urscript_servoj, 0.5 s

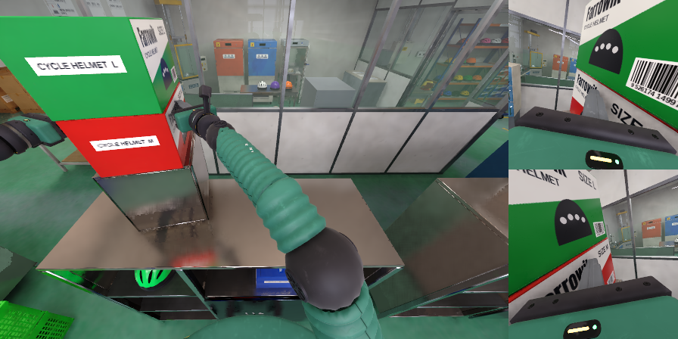R joints -40 28 -9 62 -84 -7 89, 671 246 1739, 78 63 0, 63 -78 -1, 0. L joints 85 60 101 58 -6 44 -55, 621 506 1740, 95 -32 -1, -32 -95 0, 0. Torso joints 951. Base. Head 0 41. Camera 120 7 1946, 75 0 -66, 0 -100 0
servoj([-0.6946, 0.4918, -0.1609, 1.0876, -1.4664, -0.1245, 1.5478]) # right
rq_move(255) # right
servoj([1.4842, 1.0515, 1.7609, 1.0132, -0.1121, 0.7747, -0.9513]) # left
rq_move(255) # left
set_torso([0.951])
set_base([0.000, 0.000, 0.0000])
set_head([0.0015, 0.7195])

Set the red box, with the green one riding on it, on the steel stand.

servoj([-0.7294, 0.2912, -0.2552, 1.3937, -1.0545, -0.2467, 1.1271]) # right
rq_move(177) # right
servoj([1.5681, 1.0753, 1.7958, 0.9641, -0.0843, 0.9170, -0.9860]) # left
rq_move(172) # left
set_base([0.000, 0.000, 0.0001])
